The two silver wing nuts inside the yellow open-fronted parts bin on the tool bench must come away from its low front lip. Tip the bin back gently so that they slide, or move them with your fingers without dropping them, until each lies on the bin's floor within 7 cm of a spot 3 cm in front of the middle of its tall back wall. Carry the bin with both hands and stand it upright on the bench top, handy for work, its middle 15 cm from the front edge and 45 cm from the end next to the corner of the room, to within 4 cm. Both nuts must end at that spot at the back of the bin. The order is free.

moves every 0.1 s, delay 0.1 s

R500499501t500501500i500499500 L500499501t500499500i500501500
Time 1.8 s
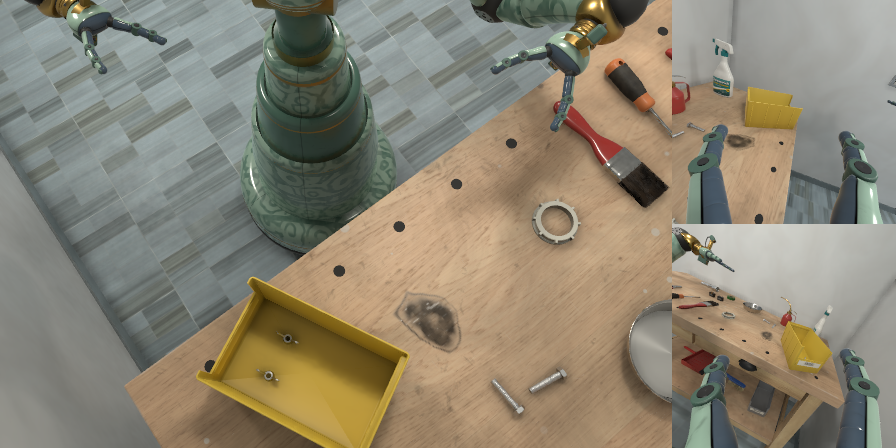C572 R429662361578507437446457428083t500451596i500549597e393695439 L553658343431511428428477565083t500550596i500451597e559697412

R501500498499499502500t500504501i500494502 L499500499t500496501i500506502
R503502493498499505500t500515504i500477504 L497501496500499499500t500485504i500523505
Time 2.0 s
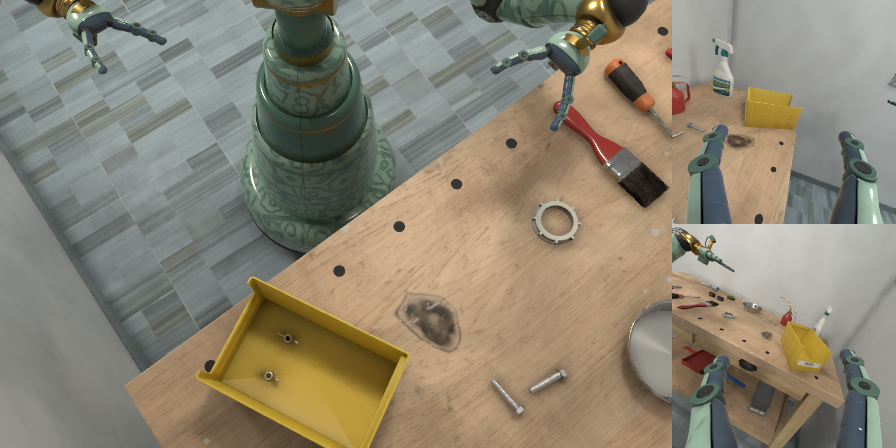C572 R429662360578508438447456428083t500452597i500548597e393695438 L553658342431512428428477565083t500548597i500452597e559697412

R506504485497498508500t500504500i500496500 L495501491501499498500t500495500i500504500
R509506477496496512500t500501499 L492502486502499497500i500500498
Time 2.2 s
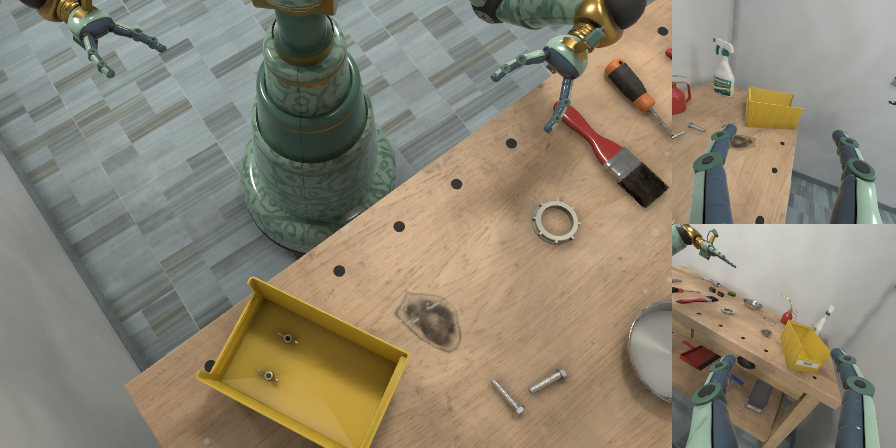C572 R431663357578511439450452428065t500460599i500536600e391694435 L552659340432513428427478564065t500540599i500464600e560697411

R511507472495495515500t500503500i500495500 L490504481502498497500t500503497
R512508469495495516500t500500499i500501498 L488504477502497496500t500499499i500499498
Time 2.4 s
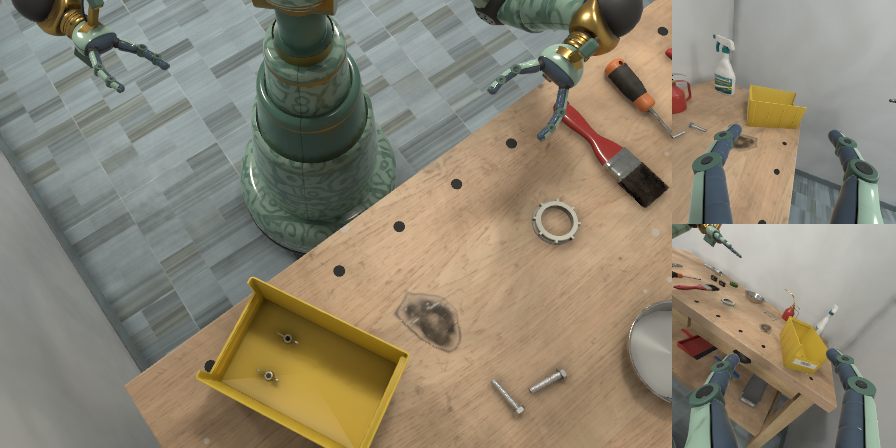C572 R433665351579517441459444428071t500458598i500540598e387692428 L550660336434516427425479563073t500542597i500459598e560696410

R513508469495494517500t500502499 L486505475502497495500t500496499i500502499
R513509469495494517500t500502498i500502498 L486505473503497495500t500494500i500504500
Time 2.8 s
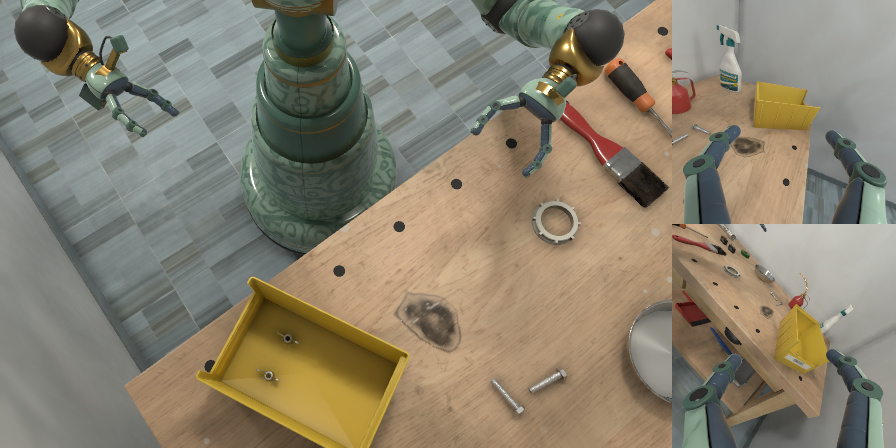C572 R439669337577533446481431430065t500462596i500538597e385688410 L544662324438524425421482559065t500537596i500462597e563693403

R513509469494494517500t500504500i500496500 L485506473503497495500t500493500i500504500
R513509470495494517500t500504500i500495500 L485506473503497495500t500498500i500505500
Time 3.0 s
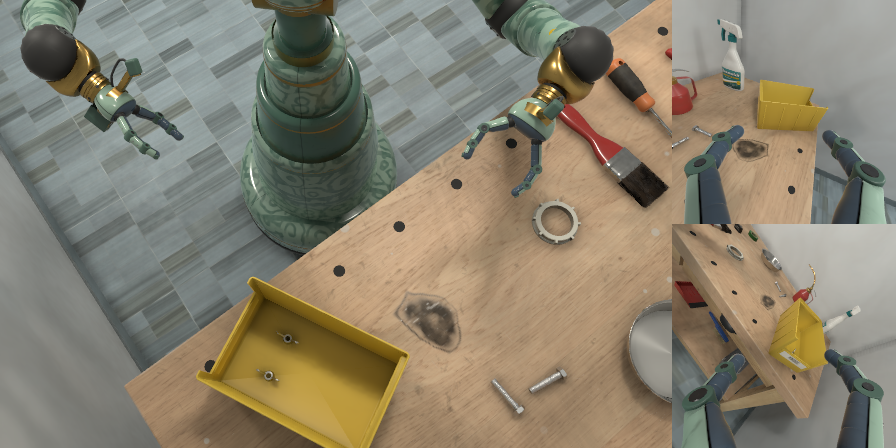C572 R441671331576538447490427432062t500464597i500537597e386687406 L542664319440527424420483557061t500536596i500464597e563692401

R512509470495495516500i500495500 L485506472502497495500t500492500i500505500e498494477
R512509470494495516500t500512500i500479498 L485506472502497495500t500493500i500506500e495494475
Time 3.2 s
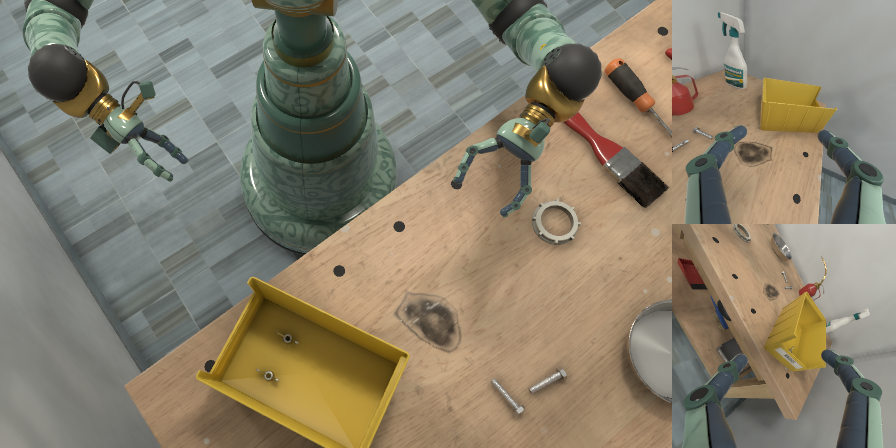C572 R444674323572547449505423436056t500467596i500533597e390685394 L538666311444532424418485555054t500532596i500467597e563690394

R512509471494495517500t500507500i500496500 L485506473503497495500t500492500i500506500e494493475
R511510473495495517500t500506500i500495500 L485507473503497495500t500495500e493493475
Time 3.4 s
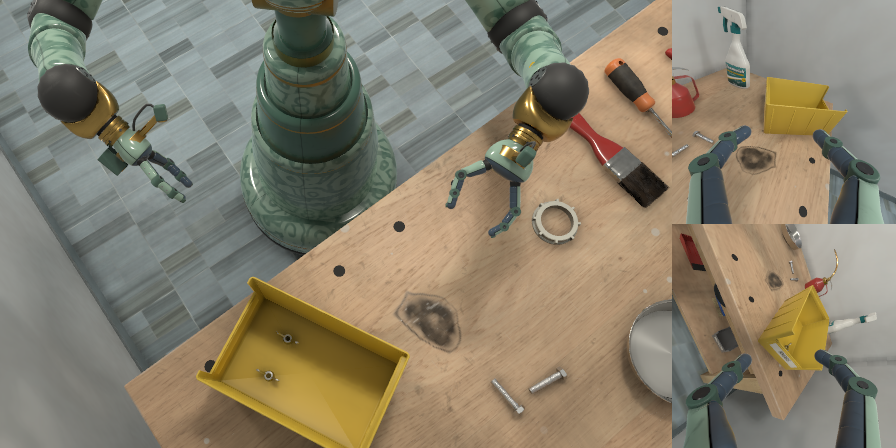C572 R447676316567554449517422440039t500474597i500523597e393683388 L535667304447535423416487552045t500526596i500471597e562689389

R511510474495494517500i500491498 L485508473503497495500t500502500i500505500e490494474
R511510474494494517500t500513497i500474491 L485507473503497495500t500499500i500503500e488494474
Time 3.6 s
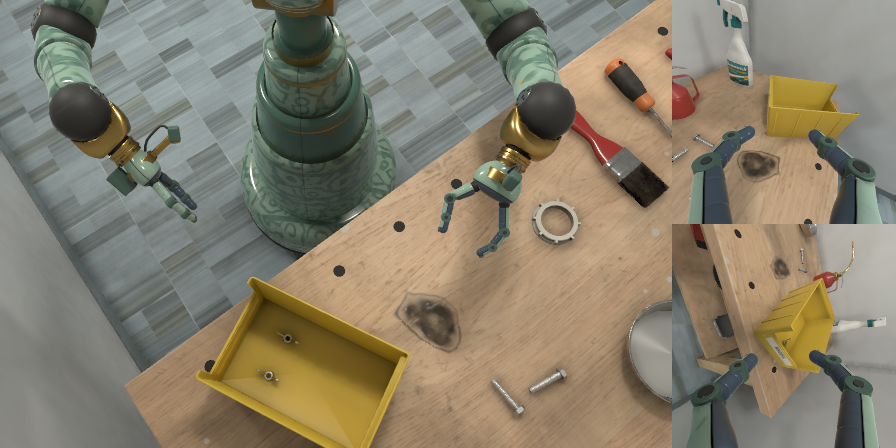C572 R450679310562560450530423444038t500474597i500523597e397681382 L532669298450539423414489550041t500525597i500473597e560687384

R510511474494495516500t500502500i500497500 L485507473503497494500t500491498i500512498e485493474
R509511476495495516500t500498500i500509502 L485508473503496494500t500499500i500501500
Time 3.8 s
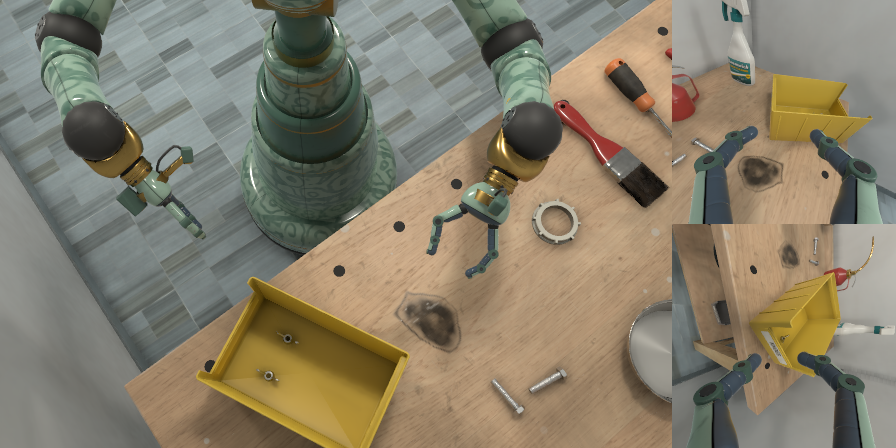C572 R452682304557565450541425449017t500481595i500509593e400678377 L529671292453543423413492548036t500523596i500476597e557686378

R509511478495495517500t500494501 L485509473503496494500t500490498i500515497
R508511479494495517500 L485510474503497494500t500504501i500497501
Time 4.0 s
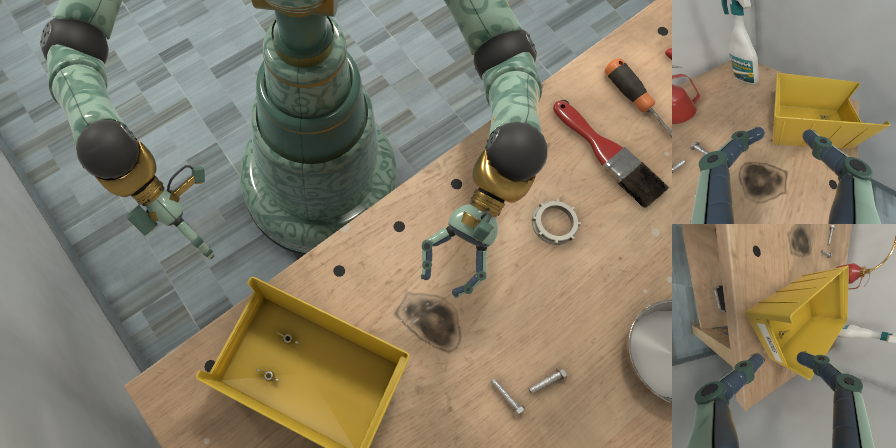C572 R453684300552569450550428452030t500477596i500518596e402677375 L527673287457546423411493546031t500521596i500479596e556685376

R508511480494494517500 L485511474504496494500
R507512481495494517500 L486512474504496493500i500493501
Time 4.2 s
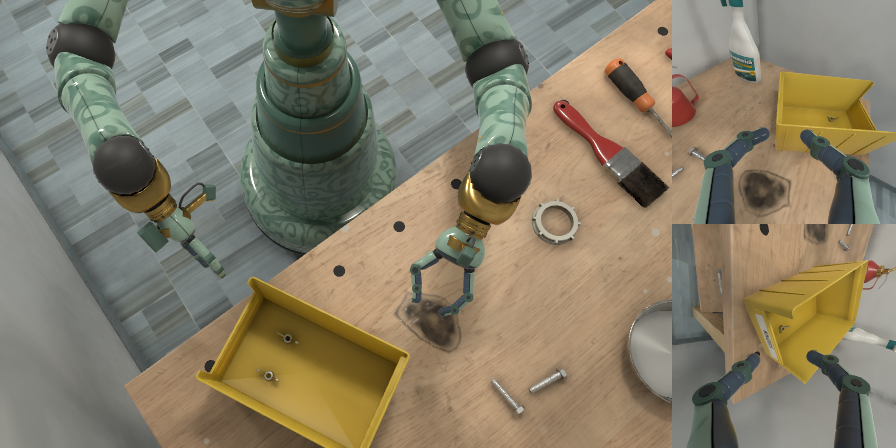C572 R456687294543574448563434459037t500476596i500524597e408674370 L523676279462551423410497543030t500522596i500480597e550683368

R506512483495495516500 L486512475504496493500t500502500
R506512485494495516500 L487513478504496492500
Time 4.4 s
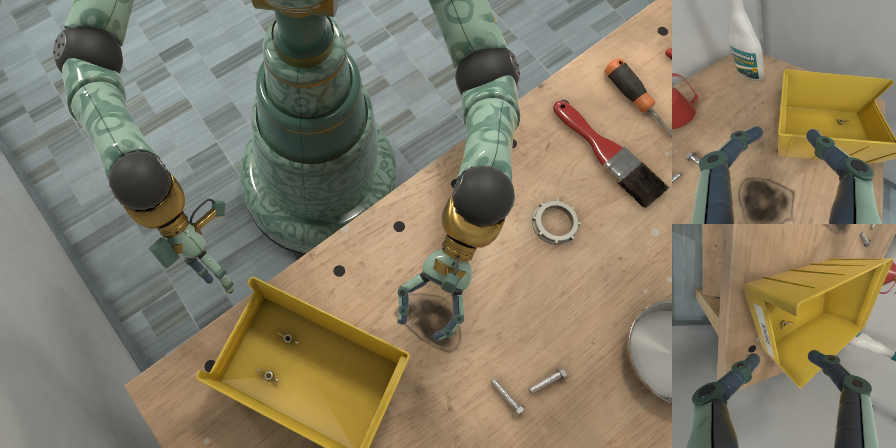C572 R457690290536577447573441464038t500476596i500524597e412672367 L520679273467555424408500540036t500524597i500477597e546680364

R505512488494495516500 L489513482504496493500
R504512489494495516500 L491513485503496494500
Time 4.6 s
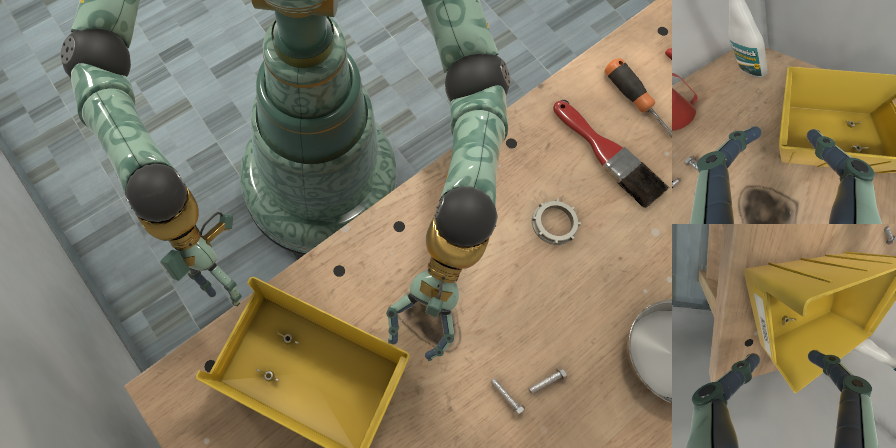C572 R458693287529578445581449470038t500476596i500524597e415670365 L518682269472560425407504537036t500524596i500477597e542678360

R503512492495495515500 L493512489503497495500
R501510494496496513500 L495510493502497496500
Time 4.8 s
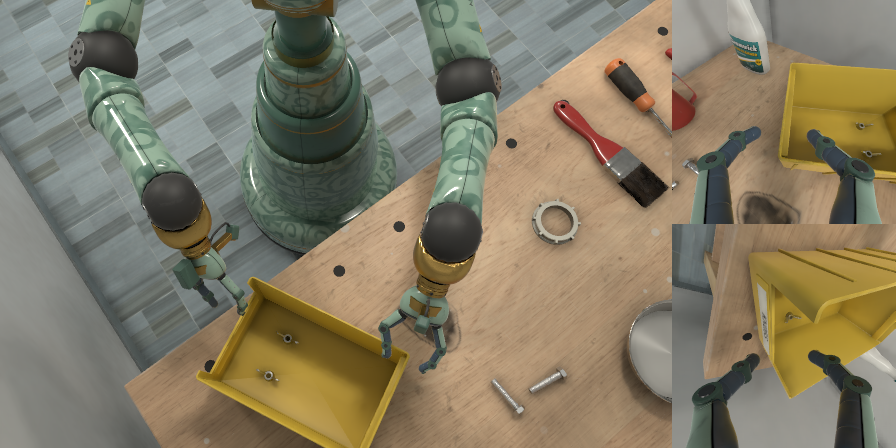C572 R459696284522579443587458475038t500476596i500524597e418670364 L517685266477562425407507535036t500524596i500477597e539677358

R500509497497497508500 L497507496501498497500
R500508498499499504500 L498505498
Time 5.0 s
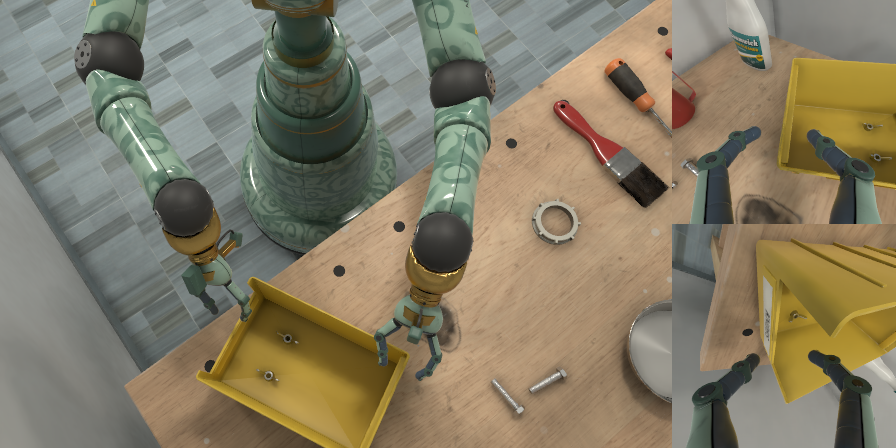C572 R459698283518579441590463477038t500476596i500524597e419669364 L516687265479563426406509534036t500524596i500477597e538676357

R500506499500500502500 L498503500
hold
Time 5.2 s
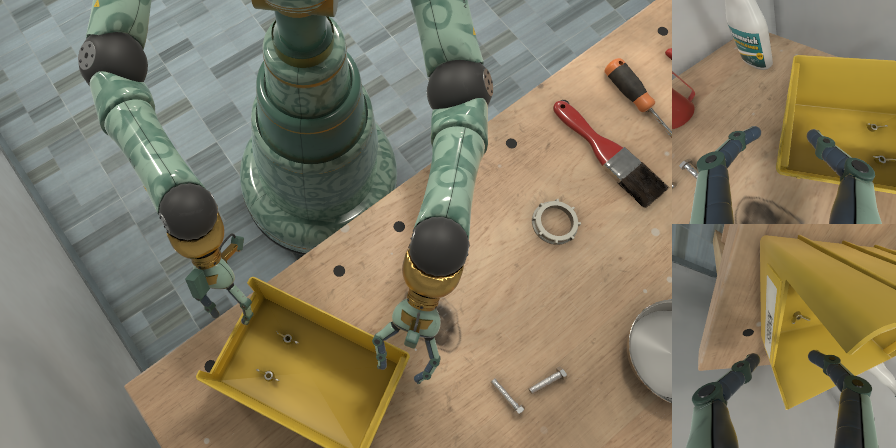C572 R459700282516579441591465478038t500476596i500524597e421670363 L516688264480564426406509534036t500524596i500477597e537676357

hold
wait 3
R499499503 L499497503
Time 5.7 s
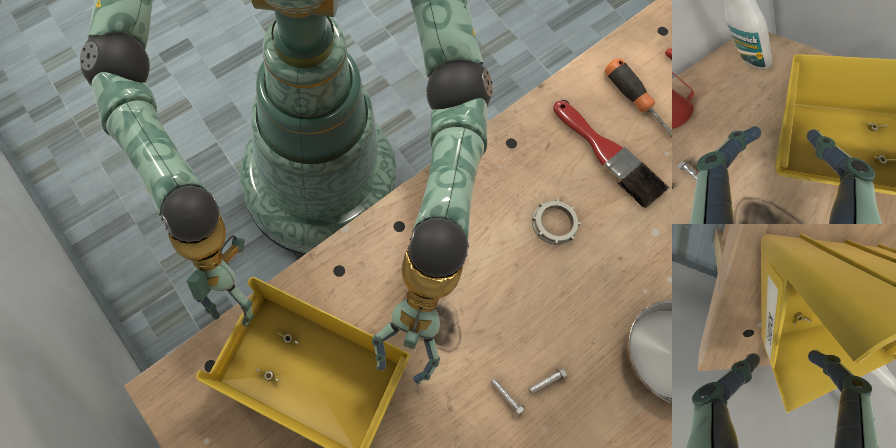C572 R459700282516579441591465478038t500476596i500524597e421670363 L516688264479564426406509534036t500524596i500477597e537676357

hold
hold
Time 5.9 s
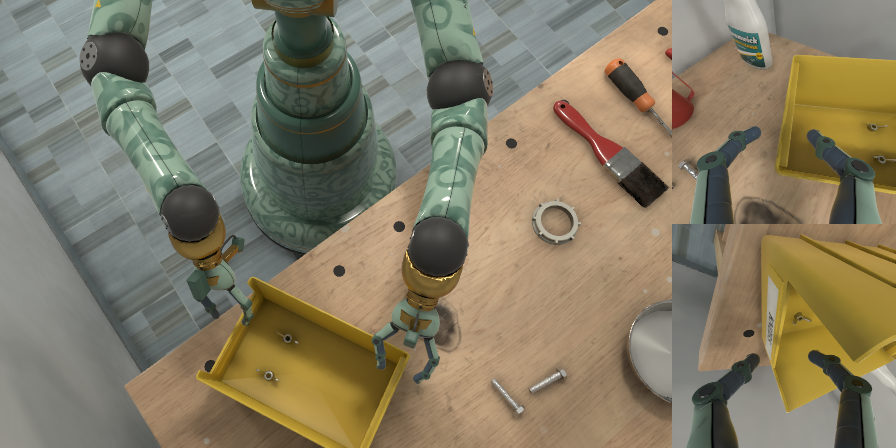C572 R459700283516579441591465478038t500476596i500524597e421670363 L516688264480564426406509534036t500524596i500477597e537676357

hold
R499504499 L498503498
R499510496499499500500 L496508493
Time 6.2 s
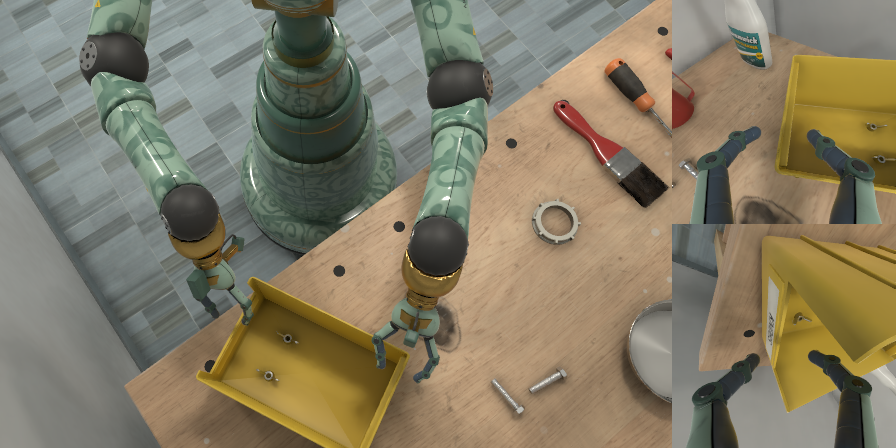C572 R459700282516579441591465478038t500476596i500524597e421670363 L516688264480564426406509534036t500524596i500477597e536676357

R499516493 L495512488
R499518491t500505500i500495500 L494514487t500495500i500505500
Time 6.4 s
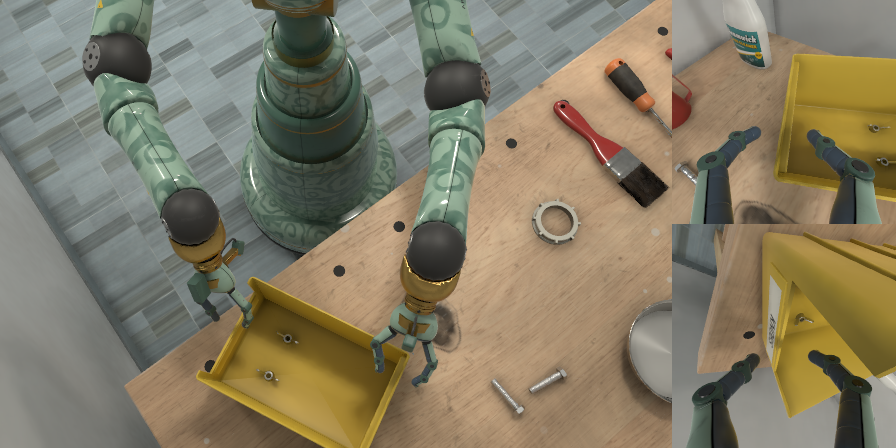C572 R459702281516579441591465479038t500476596i500524597e422670363 L515690263479564426406509534036t500524596i500477597e535675356

R499516492 L494512489
R499512494t500505500i500495500 L494509492t500495500i500505500
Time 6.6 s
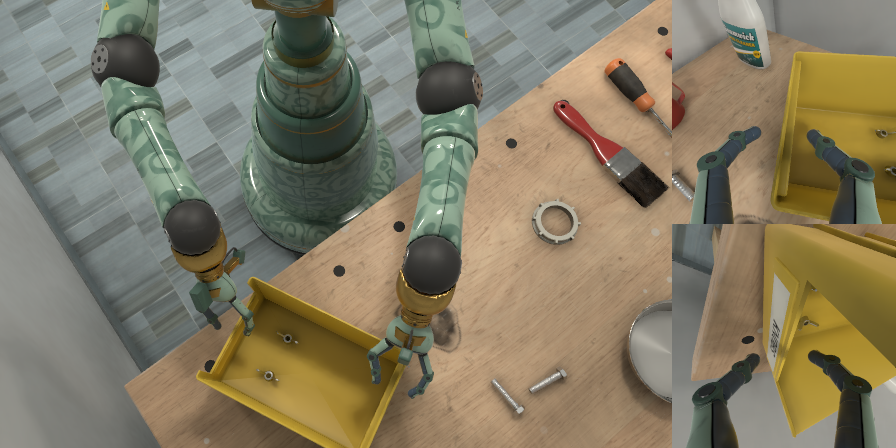C572 R459707278517579441591465479034t500478596i500523597e427670362 L514694258479564426406509534032t500521596i500479597e530672353

R499508497t500505500i500494500 L496505495t500495500i500505500
R499504499t500505500i500494500 L498503498t500495500i500505500
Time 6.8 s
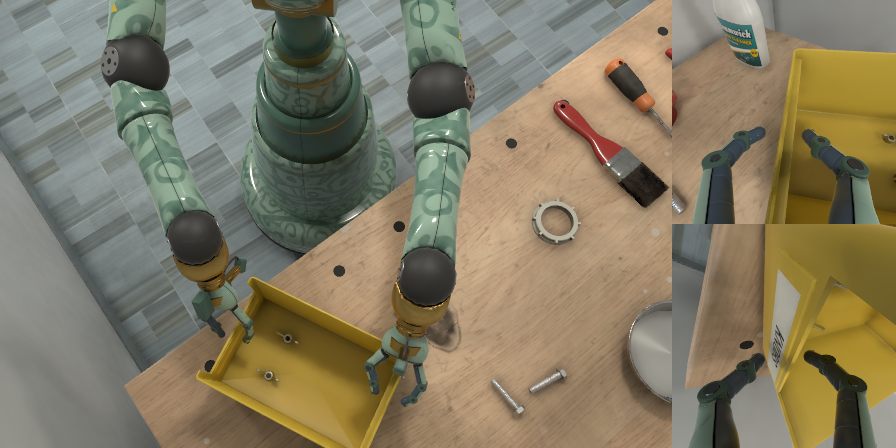C572 R458710277517579441591465479029t500480596i500520597e429670362 L513696257479564426406509534027t500519596i500481597e529671352

R499501501t500505500i500494500 L498501500t500495500i500505500
Rt500505500i500494500 Lt500495500i500505500
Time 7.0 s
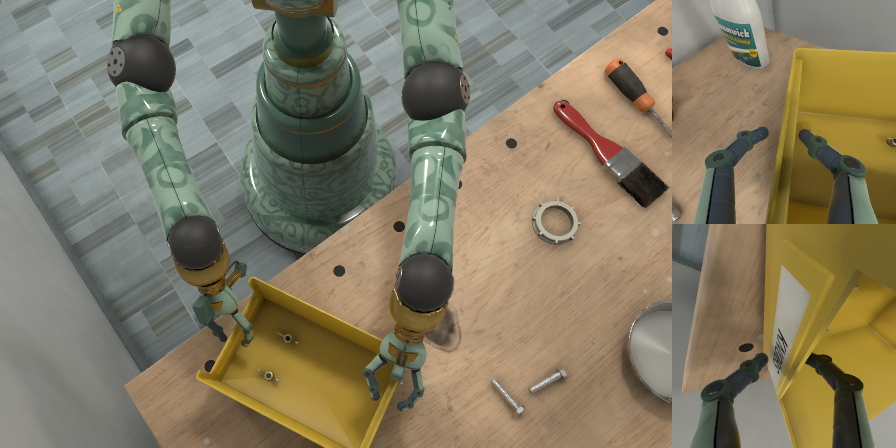C572 R458711276517579441591465479021t500484596i500516597e431669362 L513697255479564426406509534020t500515596i500484597e527669351

Rt500505500i500494500 Lt500495500i500505500
Rt500505500i500494500 Lt500495500i500505500
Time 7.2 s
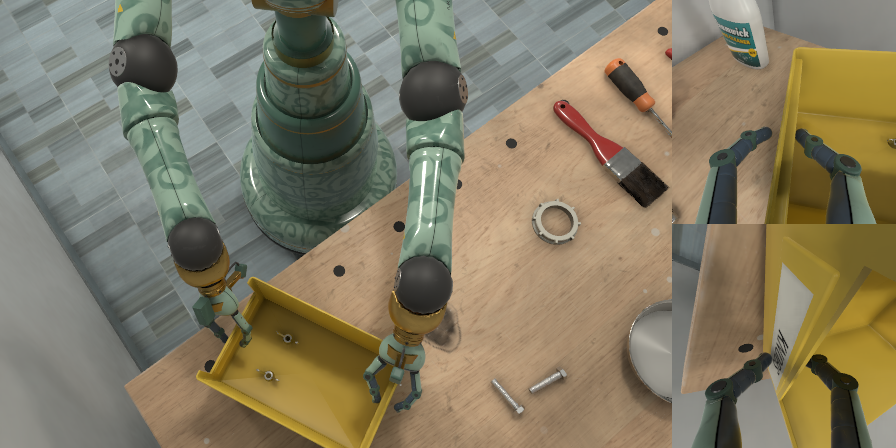C572 R458711276517579441591465479015t500487596i500513597e431669362 L512697255479564426406509534015t500512596i500487597e526669351

Rt500505500i500494500 Lt500495500i500505500
Rt500505500i500494500 Lt500495500i500505500
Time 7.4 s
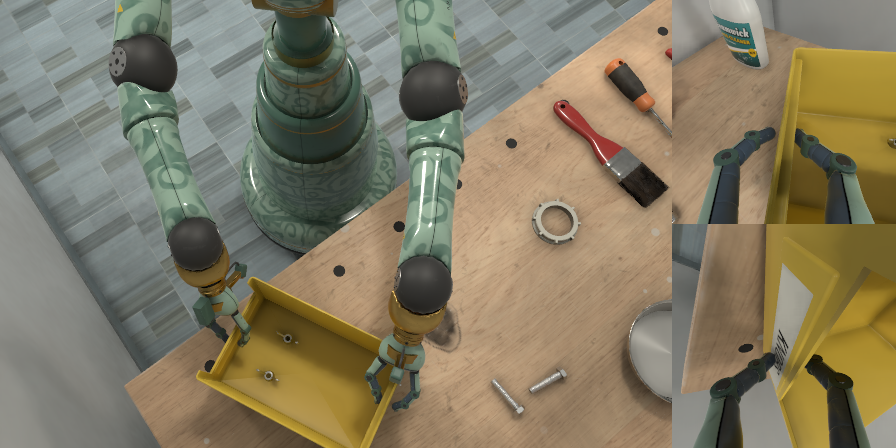C572 R458711276517579441591465479009t500490596i500510597e431669362 L512697255479564426406509534009t500509596i500490597e526669351

Rt500501500i500494500 Lt500495500i500505500
Rt500501499i500495499 Lt500495500i500505500
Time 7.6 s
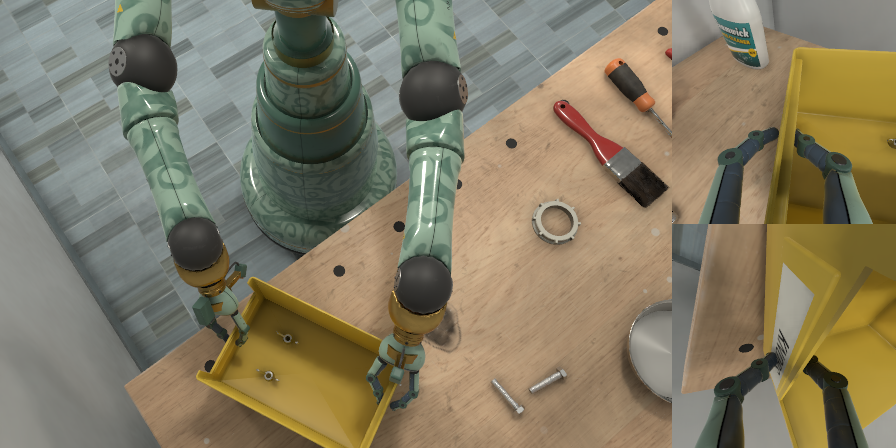C572 R458711276517579441591465479004t500492597i500506597e431669362 L512697255479564426406509534003t500506597i500492597e526669351

Rt500508496i500489494 Lt500497500i500506500
Rt500519489i500476482 Lt500490494i500516491
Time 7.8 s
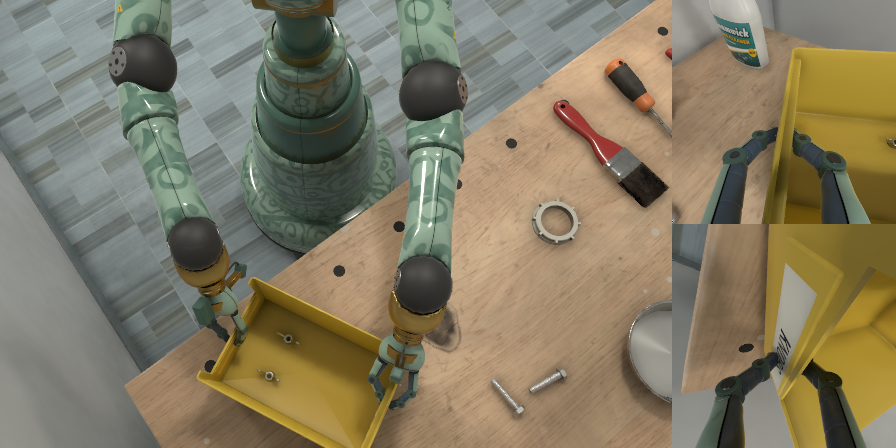C572 R458711276517579441591465479000t500493596i500503597e431669362 L512697255479564426406509534000t500505597i500494598e527669351

Rt500525482i500468468 Lt500480485i500528477
Rt500524481i500468466 Lt500474477i500534464
Rt500523483 Lt500475479i500533466
Lt500476480i500534465
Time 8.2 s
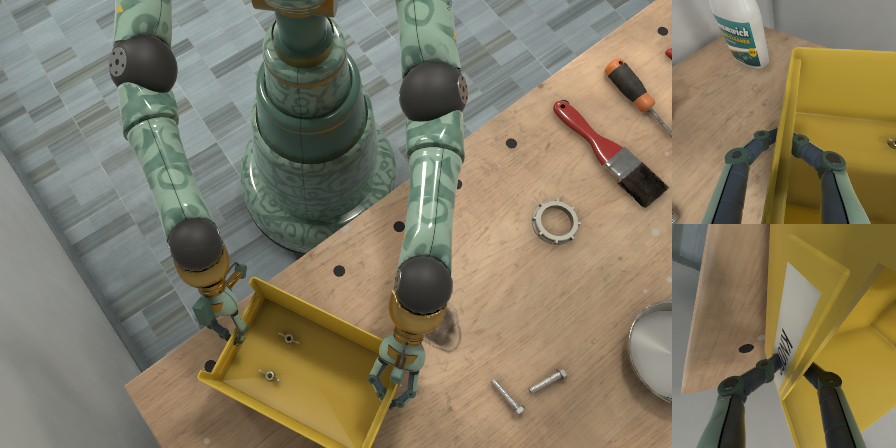C572 R458711276517579441591465479000t500496594i500503596e431669362 L512697255480564426406509534000t500502595i500495597e527669351

R500497503500500499500i500467465 L499497504t500476481
R500497504t500522484 L499497505
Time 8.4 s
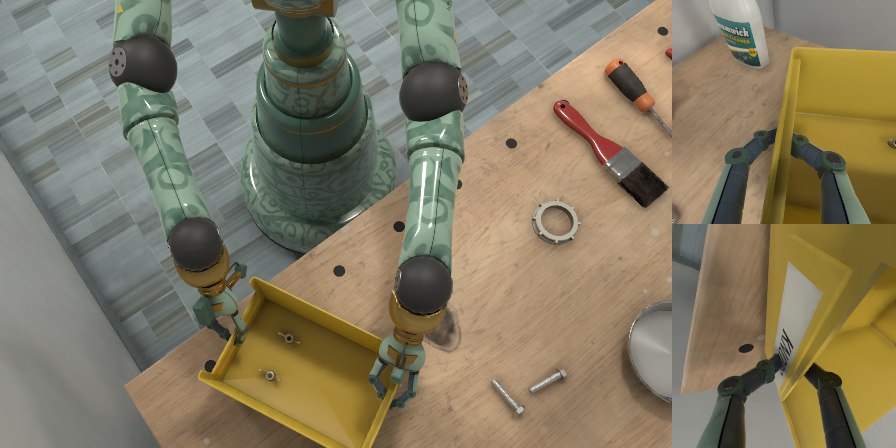C572 R458711276517579441591465479000t500496594i500503596e431669362 L512697255480564426406509534000t500502595i500495597e527669351

hold
hold
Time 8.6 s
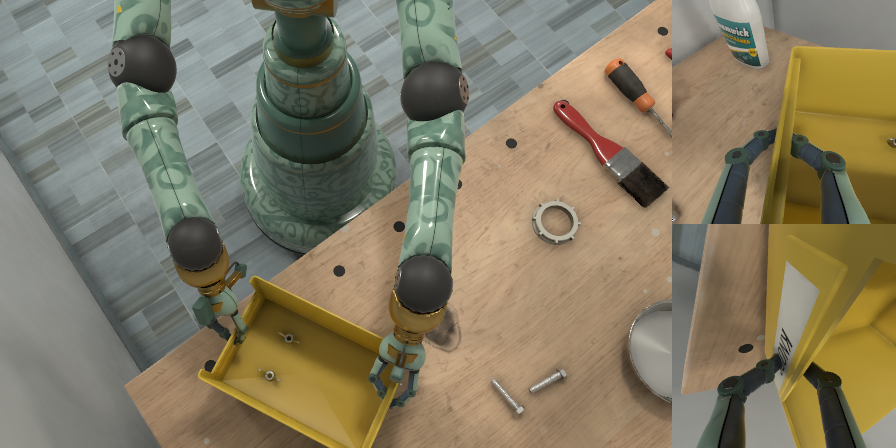C572 R458711276517579441591464479000t500496594i500503596e430669362 L512697255480564426406509534000t500502595i500495597e527669351

hold
R500492503 L499492503
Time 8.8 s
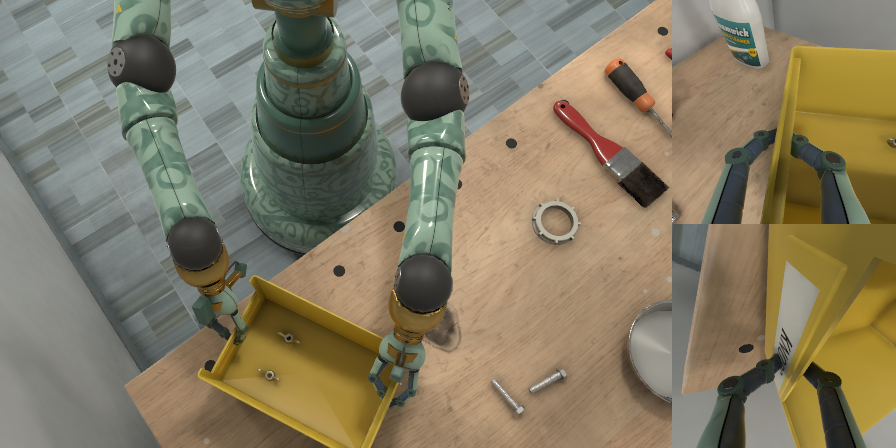C572 R458711276517579441591464479000t500496594i500503596e430669362 L512697255480564426406509534000t500502595i500495597e527669351

R500486504500500501500 L500486504500500501500
R503478508501500503500 L504483508501500503500
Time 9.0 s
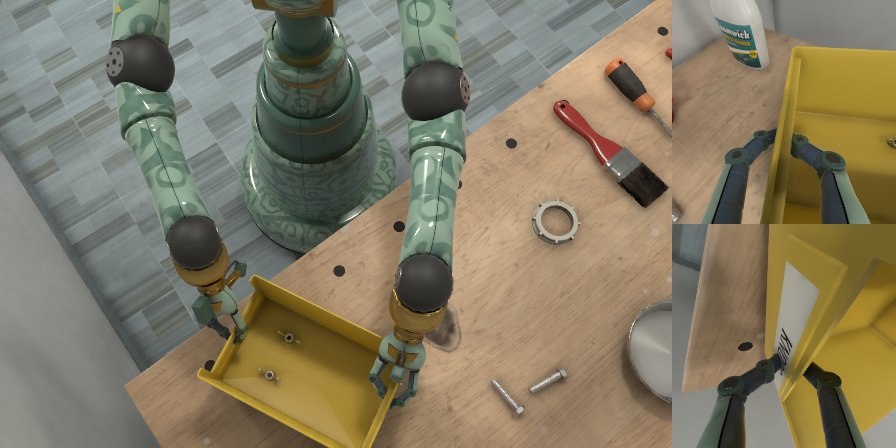C572 R459709276517579441591465479000t500496594i500503596e429669362 L513694256479564426406509534000t500502595i500495597e528669351

R506471513502500505500 L508483513502500505500e510505503
R509468517503500507500 L512486516504501507500e512506505
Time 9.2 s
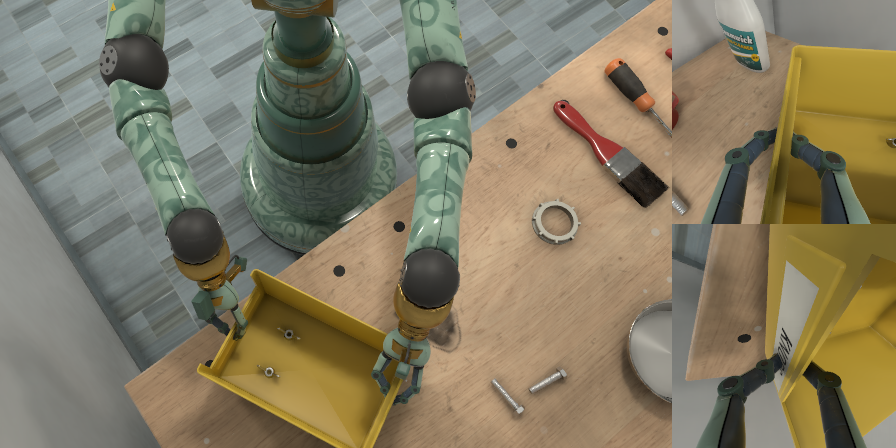C572 R459704278515580442592467478000t500496594i500503596e428668362 L514692257478564426406506534000t500502595i500495597e529670352

R511469519505500509500 L514490518505501509500e513506506
R513472519505500510500 L515495518505500511500
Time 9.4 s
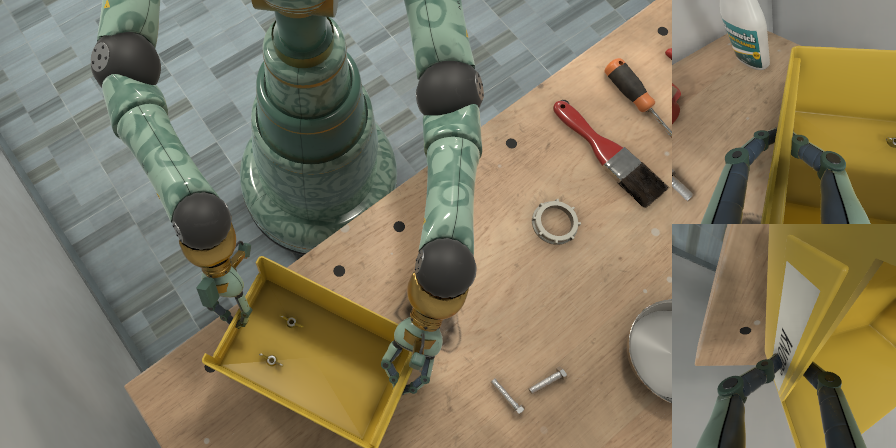C572 R462696282508583445594476477000t500496594i500503596e426665361 L517689261472565429406497534000t500503595i500495597e534673354

R514475519505500511500 L515499518505500511500
R514477519505500511500 L514501518505500511500
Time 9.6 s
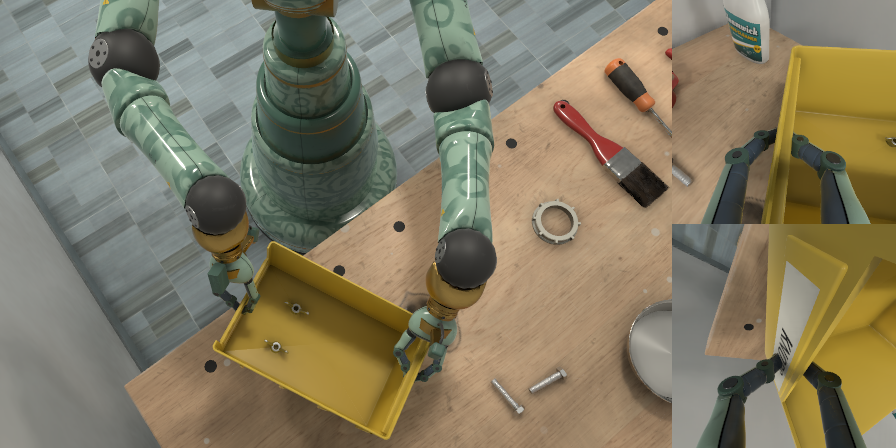C572 R465691286501585448596484477000t500496594i500503596e427663360 L521689265467565432407488534000t500503595i500495597e538675357

R513477518506500510500 L513501518505500511500
R513478518506500510500 L512502518505500510500
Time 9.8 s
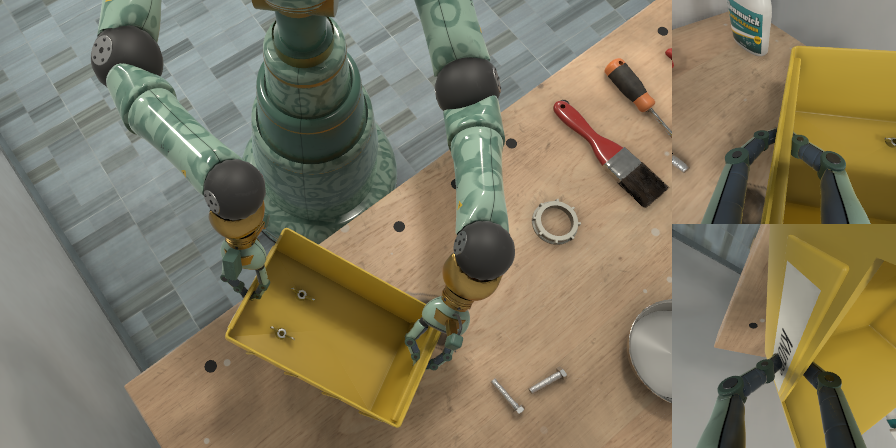C572 R467688289496587451597491476000t500496594i500503596e428661359 L523690267463565434408481533000t500503595i500495597e539676358

R514478517505500511500 L512503518506500510500
R513480516504500510500 L511503518505500510500
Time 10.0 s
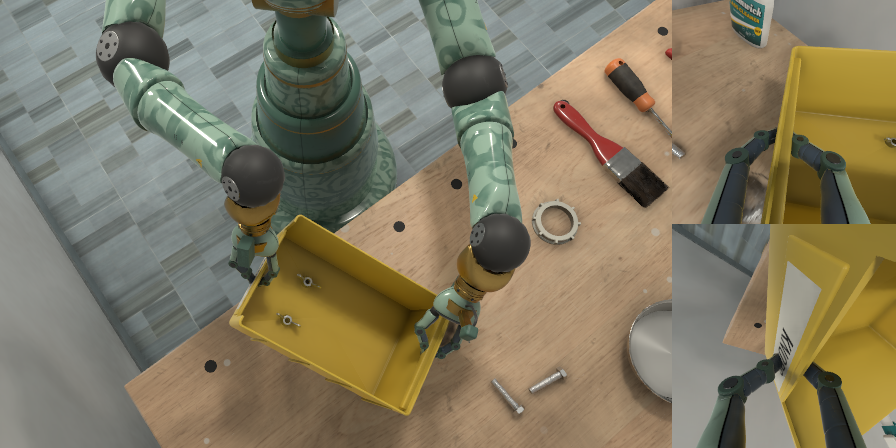C572 R471682293487588455597502476000t500496594i500503596e433656358 L526691272457564437410471532000t500503595i500495597e543678361

R512482515504500509500 L509502516504500509500
R510485512504500507500 L507502514504500507500
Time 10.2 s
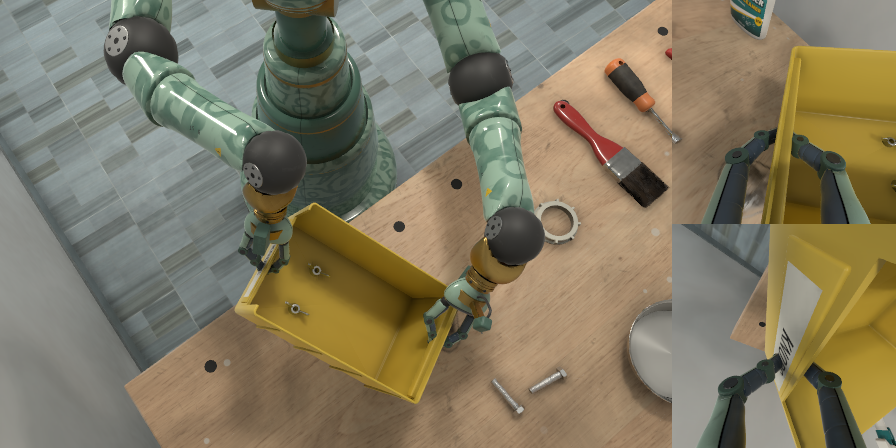C572 R474678296481589458597509476000t500496594i500503596e437654357 L528691275452563439412463531000t500503595i500495597e546680363

R507488510503501506500t500521485i500467463 L505501511503500506500
R505492507502500504500 L504501508502500504500t500477482i500534464
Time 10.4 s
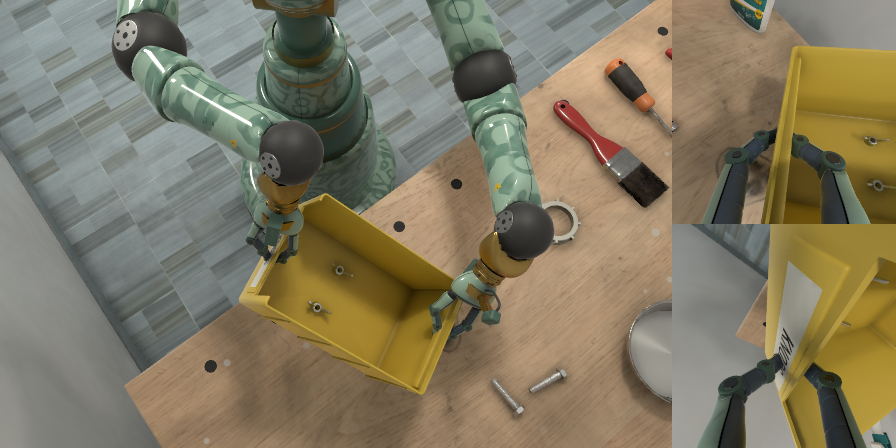C572 R476676298477589460596514476000t500496594i500503596e440651357 L530692277449562440414458530000t500503595i500495597e547681365

R502495505501500502500 L502500506501500502500
Ri500467464
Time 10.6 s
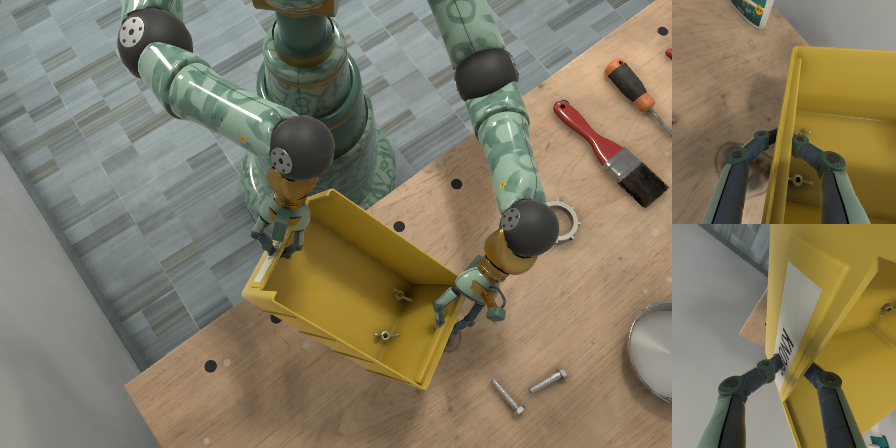C572 R477675299475589461596516476000t500496594i500503596e441651357 L530692278448562441415457530000t500503595i500496597e547681365

R499498503
R499498502500500500500
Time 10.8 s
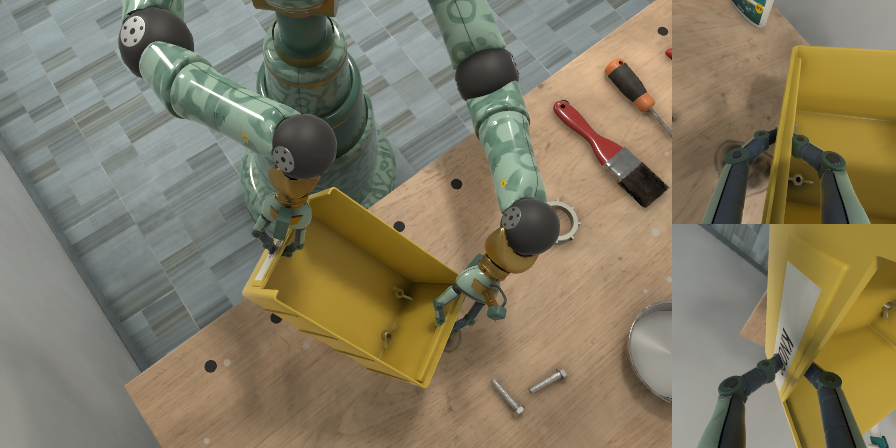C572 R477675299475589461596516476000t500496594i500503596e441651357 L530692278448562441415457530000t500503595i500496597e547681366

hold
hold
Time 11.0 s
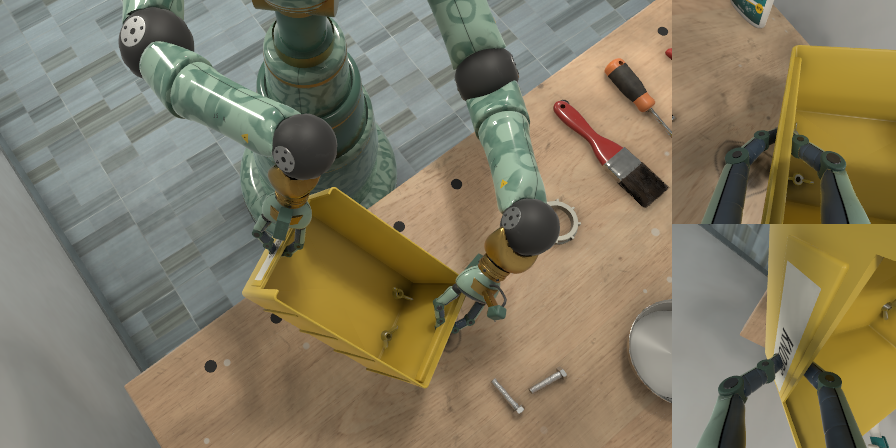C572 R477675299475589461596517476000t500496594i500503596e441651357 L530693278448562441415457530000t500503595i500496597e547681366

R500501504499500498500 L502498502499500499500
R502505505498500497500 L505497504498500497500
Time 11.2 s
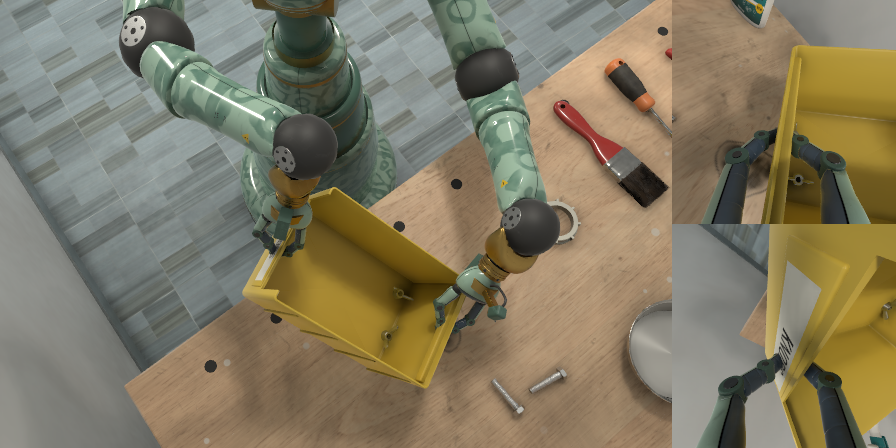C572 R477675299476589461596515476000t500496594i500503596e441651357 L531692278448562441415457530000t500503595i500496597e548681366

R506509507497500494500 L510495506497500494500
R510514510496500491500 L515494507496500491500
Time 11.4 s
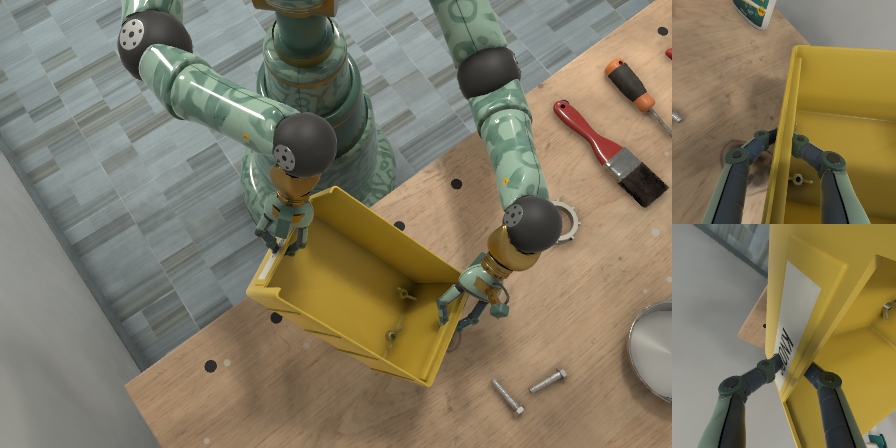C572 R479678300479589459596511476000t500496594i500503596e440653357 L533692279451562439413461531000t500503595i500496597e549681367

R513519511495500489500t500521486i500467463 L518494508495500489500e508501506
R515523511494500487500 L519494509493500487500
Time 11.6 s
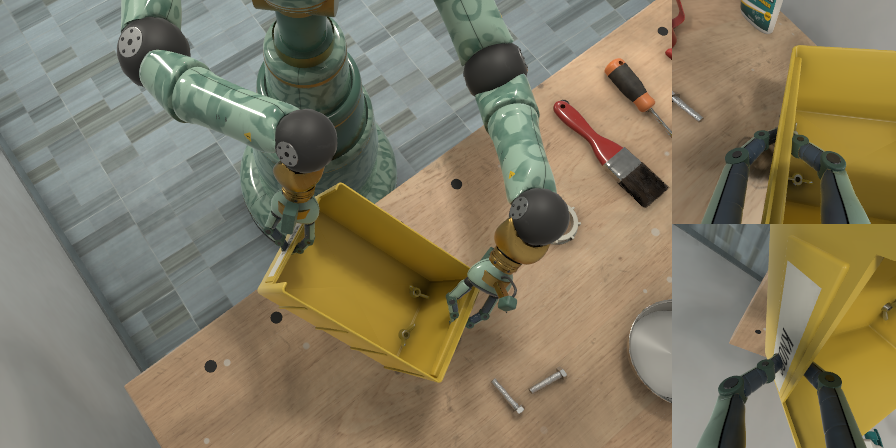C572 R482682302486589456597503476000t500496594i500503596e438658358 L537691281456564437410470532000t500503595i500496597e551682369

R517524511493500487500 L520494510493500487500
R519525512493500487500e495522507 L520494511493500487500
